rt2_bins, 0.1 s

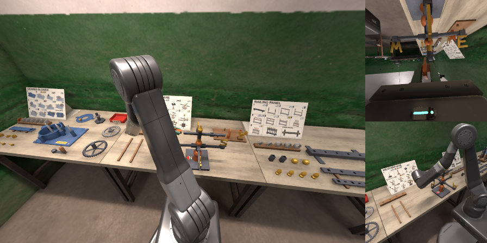R 417 100 276, 6 -92 -38, 100 6 -1, 18. Base. Head 7 38. Camera -83 12 736, 79 10 -61, 12 -99 0

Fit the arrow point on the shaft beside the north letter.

0 129 128 126 128 128 128 255 128 128 128 128 128
